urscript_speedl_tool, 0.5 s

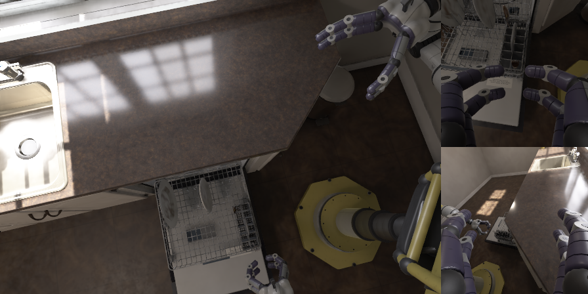R 393 759 430, -75 40 -53, -50 18 84, 202, tips 29 -117 235, 29 116 235, -29 116 235, -29 -116 235. L 208 1447 -271, -23 75 62, 94 1 34, 42, tips 30 34 210, 29 -34 210, -29 -34 211, -29 33 211. Camera 1892, 0 98 22, 100 0 0

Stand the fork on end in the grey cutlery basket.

speedl(in_tool([0.000, 0.000, 0.001, 0.00, 0.00, 0.00]), a=5) # right
rq_move(0) # right
set_thumb([0.000, 0.000, 0.000]) # right
set_index([0.000, 0.000, 0.000]) # right
set_middle([0.000, 0.000, 0.000]) # right
set_ring([0.000, 0.000, 0.000]) # right
speedl(in_tool([0.003, 0.000, -0.019, 0.00, 0.00, 0.00]), a=5) # left
rq_move(202) # left
set_thumb([0.000, 0.000, 0.000]) # left
set_index([0.000, 0.000, 0.000]) # left
set_middle([0.000, 0.000, 0.000]) # left
set_ring([0.000, 0.000, 0.000]) # left
